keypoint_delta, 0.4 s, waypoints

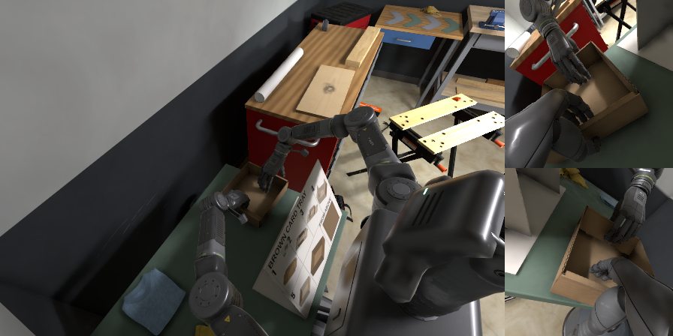R 79 874 654, 4 99 -10, -70 -4 -71, 96, tips 15 -12 123, 21 106 124, 4 107 125, -13 107 122, -28 105 102. L -67 856 500, 3 100 5, -55 5 -84, 33, tips 16 -26 124, 21 -73 125, 4 -74 125, -13 -73 121, -28 -71 109. Base. Camera 1689, -2 76 65, 100 2 0

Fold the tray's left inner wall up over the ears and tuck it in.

R499508498508495504509503503i499500500m499495502r500500500l500500500 L498501498502500502497501494t500499500i500503500m500502500r500500500l500500500 B500500500
